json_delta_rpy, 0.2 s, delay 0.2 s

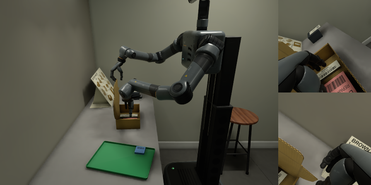R 595 -199 1089, -20 13 -97, 98 -2 -20, 29, tips 17 24 123, 26 69 125, 6 70 124, -15 70 121. L 506 17 916, -1 -3 -100, 3 100 -3, 91, tips 17 7 124, 28 -100 125, 6 -100 124, -17 -101 121. Base. Camera 490 1115 1462, -4 -94 -35, -100 5 -2

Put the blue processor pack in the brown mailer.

{"right": {"grip": 0.31}, "left": {"position": {"x": 1.7, "y": 46.8, "z": 4.4}, "rotation": {"roll": -0.3, "pitch": -2.4, "yaw": 5.3}, "grip": 0.95}}
